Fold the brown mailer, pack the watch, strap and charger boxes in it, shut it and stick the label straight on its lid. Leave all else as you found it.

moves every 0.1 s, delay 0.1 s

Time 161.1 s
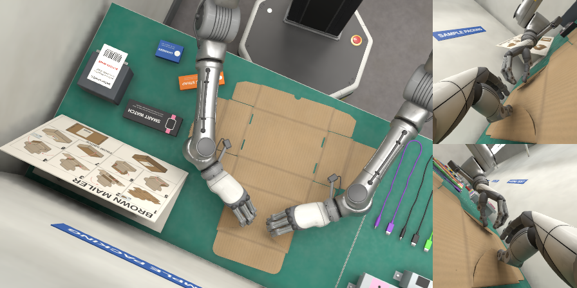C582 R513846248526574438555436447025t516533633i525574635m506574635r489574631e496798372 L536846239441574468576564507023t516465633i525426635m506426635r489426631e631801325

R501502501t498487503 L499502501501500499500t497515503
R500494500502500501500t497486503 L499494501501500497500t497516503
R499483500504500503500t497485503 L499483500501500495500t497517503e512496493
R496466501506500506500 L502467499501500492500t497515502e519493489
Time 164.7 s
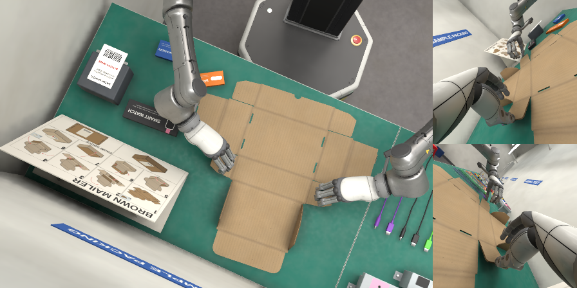C582 R498841286519588456570456443039t513518635i525574635m506574635r489574631e472801407 L571841260458588478590544501040t513483635i525426635m506426635r489426631e671802335

Rt506530493 Lt506468492
Rt506531492 Lt506467492
R507501498t506532492 L493500503t506466491
R505499499t506533491 L495499502t507465490
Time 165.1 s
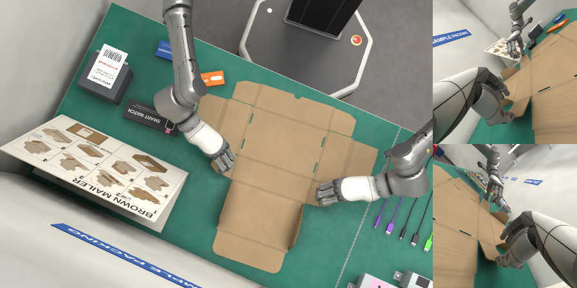C582 R497840286519588456570457443037t514521635i525574635m506574635r489574631e472800407 L572840260458588478590543501037t513480635i525426635m506426635r489426631e672802335

R501498500t506533491 L499498501t507465490
R491501503 L508501497t506467490
R483507505 L516507494
R486516504t503515494 L513517495t503484494
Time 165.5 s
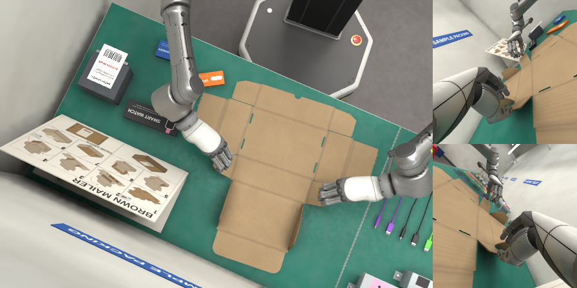C582 R495839287519588456570456443019t517539632i525574635m506574635r489574631e470800408 L574839259458588478590544501018t517461631i525426635m506426635r489426631e673801335

R494519502t500502499 L506519498t500497499
R500513502t496481506 L501513502t496519507
Rt495476507 Lt495525508
Rt496479506 Lt496522506
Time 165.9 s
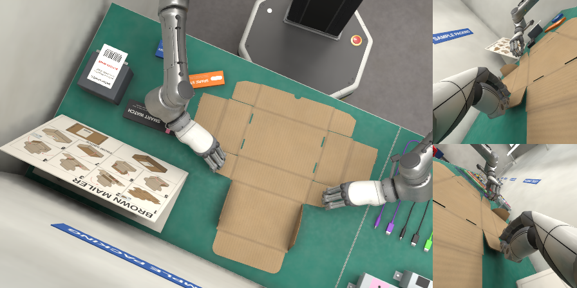C582 R492846288521587456569455443009t519549628i525574635m506574635r489574631e471800408 L577846257456587479589545501007t519450628i525426635m506426635r489426631e673802336

R500499501 Lt498512503
hold
hold
R502501501 L499501502
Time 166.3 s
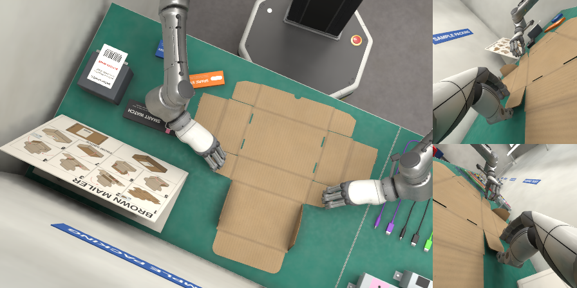C582 R492846288521587456569455443030t515528634i525574635m506574635r489574631e471800408 L577846258456587479589545501029t515472634i525426635m506426635r489426631e673802336

R504502502 L498503504
R507502501 L495502505
R509500499 L493500504
R509499498 L492499503
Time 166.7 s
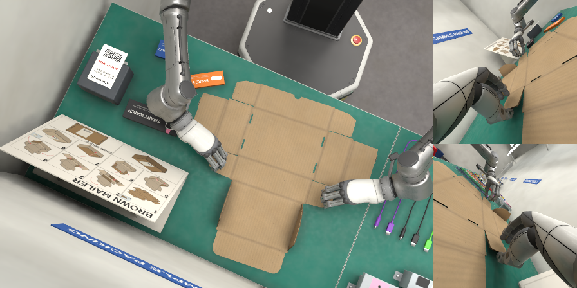C582 R493847288521587456569455443030t515528634i525574635m506574635r489574631e472801408 L576847259456587479589545501030t515473634i525426635m506426635r489426631e673803336

R508497498 L493497503500501500500
R507493499 L493493504t501495499
R508488499500500499500t501507499e497496497 L493487504t501492499
R509482498499500498500t502510498 L491481504500500501500t502490498
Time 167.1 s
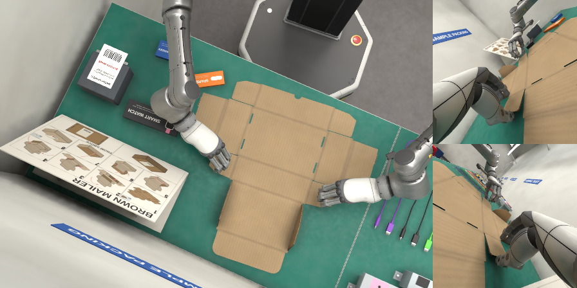C582 R495846287520587456569455443038t514520635i525574635m506574635r489574631e472801408 L574846259456587479589545501037t514480635i525426635m506426635r489426631e672803336

R512477498498500497500t502512498 L488477505500500503500t502488498
R516476497497500496500t502514498 L484476507500500506500t502486498
R520478495496500494500t502514498 L481478509500500508500t502487498
R524482494494500491500t502510499 L478481509500500510500t501492499
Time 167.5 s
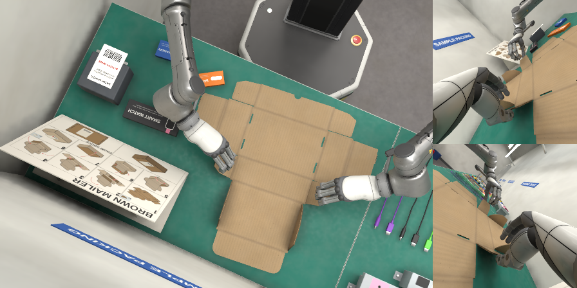C582 R499837286523586454568452444032t515526634i525574635m506574635r489574631e471800408 L570837261453586479588548501030t515473634i525426635m506426635r489426631e672802336

R526487494492500490500 L477487510500500512500
R527494494492500490500t500502500 L476494511499500513500t500498500
R526501494492500491500t500500501 L476501512499500512500t500500501
R525508494494500492500t499497501 L476508510500500510500t500502501
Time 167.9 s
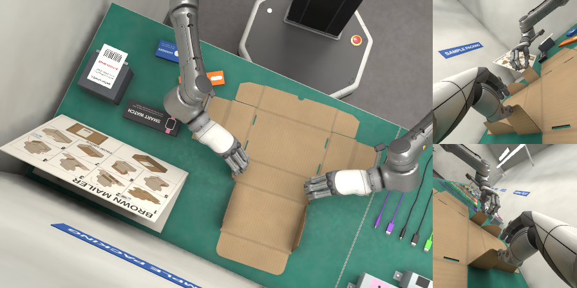C582 R509832283533578446561439450023t516535633i525574635m506574635r489574631e477804408 L560832265441578479579561501024t516466633i525426635m506426635r489426631e668806339

R523515494496500494500t499495501 L478514509500500507500t500502500
R521519494t499495500 L480519508t500502500
R517522495500500501500t499495500 L484522507500500499500t500503500
R512523497502500503500 L488523505500500497500
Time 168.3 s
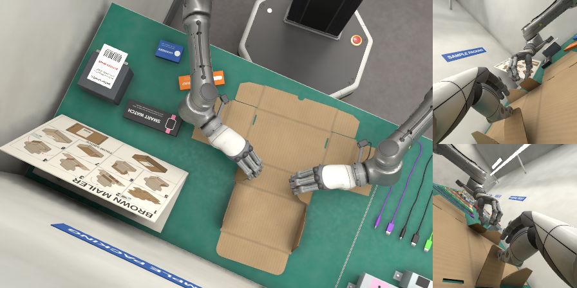C582 R519837279539571441556431454027t515531634i525574635m506574635r489574631e486809405 L551837268433571479573569501026t516468634i525426635m506426635r489426631e660810342

R508522498503500504500t499496501 L493522503500500496500t499504500
R505517499502500503500 L496517502500500496500t499504501
R502511500501500502500t499497501 L498511501500500497500
R501507501501500501500t499496501 Lt499506502
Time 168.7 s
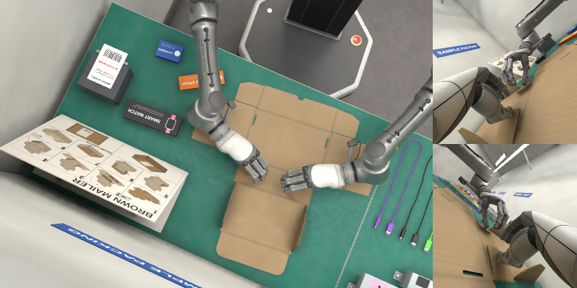C582 R523846278536574443558435452028t515530634i525574635m506574635r489574631e489809402 L547845269436574479576565501025t516468633i525426635m506426635r489426631e656811342

Rt499494501 Lt498509502
Rt499492501 Lt498511502
Rt498490501 Lt498513502
R503501500501500500500t498489502 L498503501501500499500t497514503
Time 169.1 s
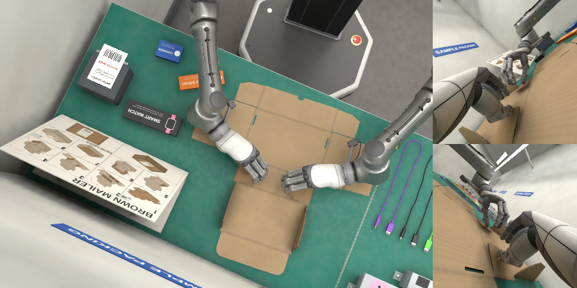C582 R522846278535575444559436451025t516533633i525574635m506574635r489574631e489809402 L548846269438575478577564500023t516465633i525426635m506426635r489426631e656810342

R503492499502500502500t498488502 L500495500501500497500t497515503
R502479499504500504500 L504482499500500495500t497516503
R499461500505500506500t498491501 L510464496500500492500t497516502e513493491
R496451505506499507500t499496501 L518452496500500490500
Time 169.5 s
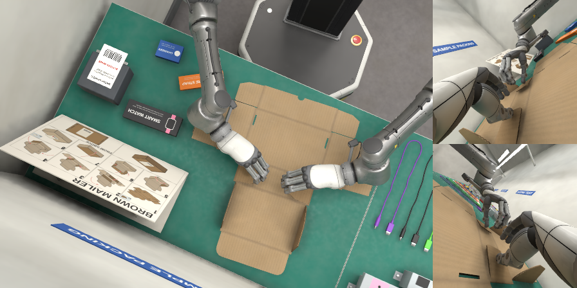C582 R523844277533578446561439449034t514524635i525574635m506574635r489574631e487808402 L548844269441578479580561501033t514476635i525426635m506426635r489426631e657810340

R485456513506499506500t501503500 L530455498501500492500t501497499
R472469522505500504500t501507499 L541468500502500494500t502491499
R464486530504500502500t501507499 L548485502502501496500t502490499
R462499534503500501500 L551498504502501497500
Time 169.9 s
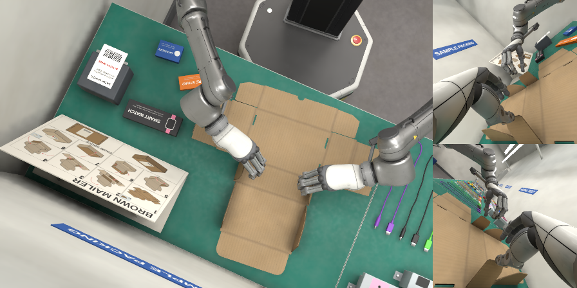C582 R516827282526584453566449445034t514523635i525574635m506574635r489574631e476803405 L560827267451584480586551502036t514478635i525426635m506426635r489426631e668805337

R460508537503500501500 L553508507502500498500
R460512539503500500500 L553512507502500498500e534491517
R460514539503500500500 L554513507502500498500
R462515538 L553514507502500498500
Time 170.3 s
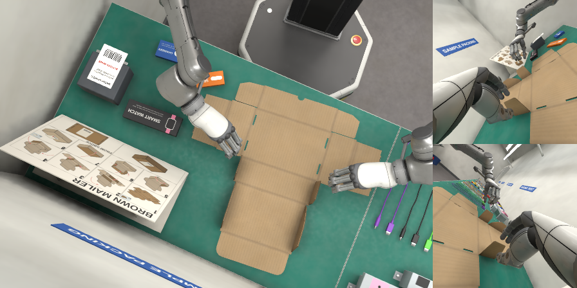C582 R500829297525587457567452443031t515527634i525574635m506574635r489574631e467799419 L581829269454587482588548502030t515473634i525426635m506426635r489426631e684800342

R466517534502500500500 L550517507502500498500
R472519530502500500500 L542520508502500499500
R480524525 L532524509
R488526520 L522526509
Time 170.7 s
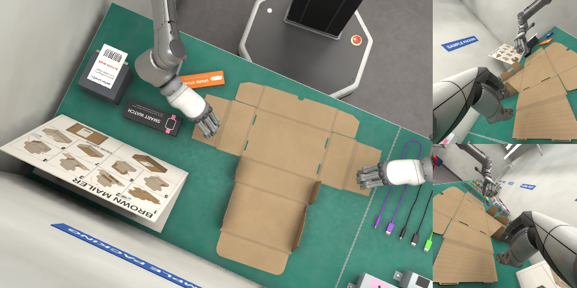C582 R487836312525588459566454441031t515527634i525574635m506574635r489574631e463795432 L601836271456588484589546504030t515473634i525426635m506426635r489426631e695796349

R493522514 L514521507
R496516509 L508516505
R500515504 L503515503
R504514501 L498514503
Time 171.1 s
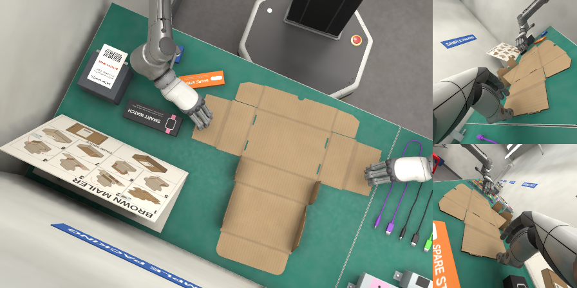C582 R483845318525588459567454441031t515527634i525574635m506574635r489574631e465797436 L608845274455588484589546504030t515473634i525426635m506426635r489426631e697798354

R507509499 L494508503
R508503498 L492503504
R510502497501500500500 L490502504
R511502497 L489502504t500501500
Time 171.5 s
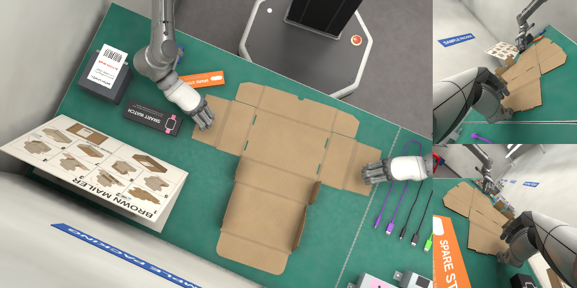C582 R485849318524588459567454441029t515529634i525574635m506574635r489574631e466798435 L607848275456588484589545504029t515472634i525426635m506426635r489426631e695799354

R511502497 L490502504
R510501498 L491501504t501495499
R508499499t501507499 L493499504501500501500t501492499
R507496500t502509499 L494496504t502489499
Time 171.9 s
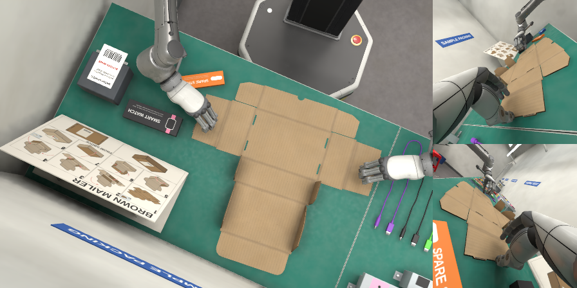C582 R487847317523589460567456441037t514520635i525574635m506574635r489574631e466798434 L604847275457589483590544504037t513480635i525426635m506426635r489426631e695799354

R506494501t502512499 L495494504t502486499
R506491500t503515498 L496491504t503483498
R505490500t503518498 L496490504t503480497
R506490499t504521497 L495491504t504478497
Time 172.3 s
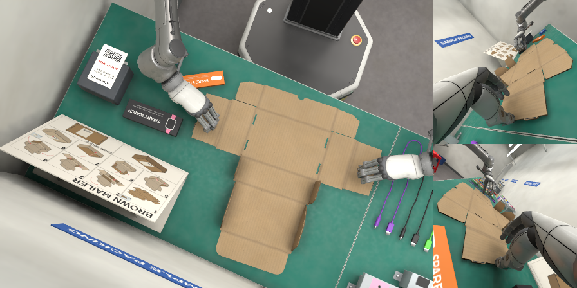C582 R488846317523589460567456441042t513516635i525574635m506574635r489574631e466798435 L604845276457589484590544504041t513483635i525426635m506426635r489426631e695799354

R506491499t504523496 L494491503t504476496
R507491499t505526496 L493491503t505474495
R508491498t505528495 L492491504t505472495
R509492498t505529494 L492493504t505471494
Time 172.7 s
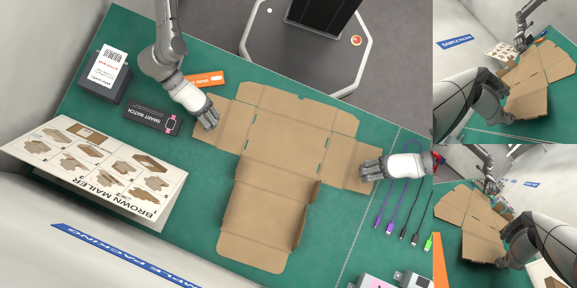C582 R488842317523589460567456441041t513517635i525574635m506574635r489574631e464797435 L603842276457589484590544504040t513483635i525426635m506426635r489426631e696798353

R510492498t506531494 L491493504t506469493
R510494497t506532493 L490495504t506468493
R509497498t506534492 L491497504t506467492
Rt506534491 Lt506466491
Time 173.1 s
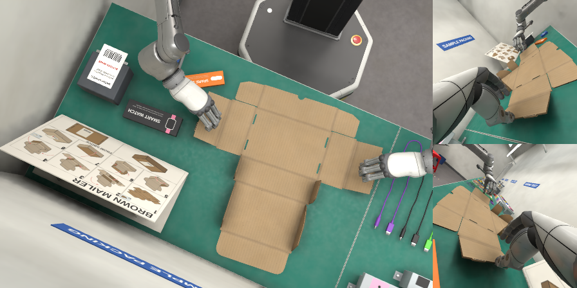C582 R489839316522589461568457440039t513519635i525574635m506574635r489574631e464796435 L602838276458589483590543504038t513481635i525426635m506426635r489426631e697797353

Rt507535491 Lt507465491
Lt507465490
Rt506533490
hold
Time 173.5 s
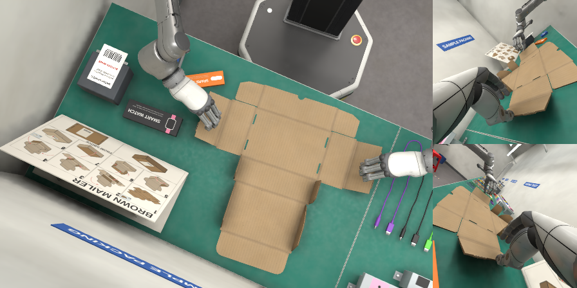C582 R489838317522589461568457440035t514523635i525574635m506574635r489574631e463796435 L603837276459590483591542504034t514477635i525426635m506426635r489426631e697797353

R510503496t506532490 L490503503501500504500
R512499496498500495500 L488500504501500505500
R513497495497499494500 L487498504501500507500
R513497495496499493500 L487498504501500508500t505473491
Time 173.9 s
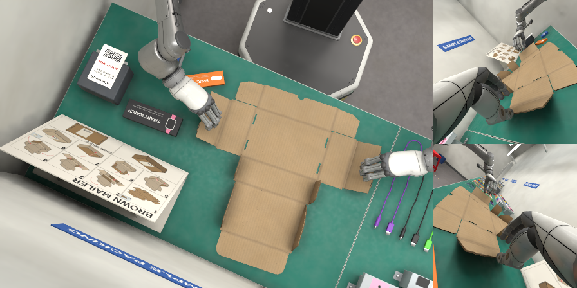C582 R489836317522589461568457440030t515528634i525574635m506574635r489574631e463795435 L602836277458589483590543504029t515472634i525426635m506426635r489426631e698796353

R512499494496500494500t503514495 L488499503501500508500t503485495
R507494497495501495500t498490505 L492494502500500507500t498508504
R497491504497500497500t496477508 L505491501t496522508
R479493511501500501500t495476507 L523493496500500499500t495524508
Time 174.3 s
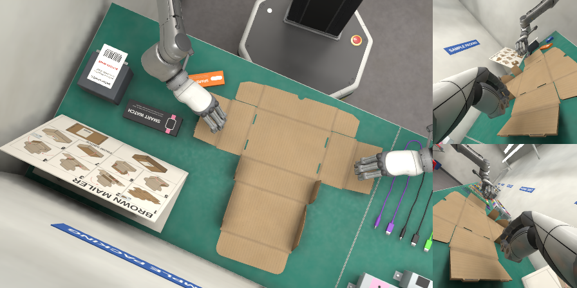C582 R493835314528585456565449443005t520552626i525574635m506574635r489574631e465798435 L598835277451585484586551504004t520447626i525426635m506426635r489426631e696799354

R469504512t497484504 L531505492500500496500t497518504
R474521509 L526521491500500498500t498509502
R485525505 L515525495
R494515502 L507514498500500501500
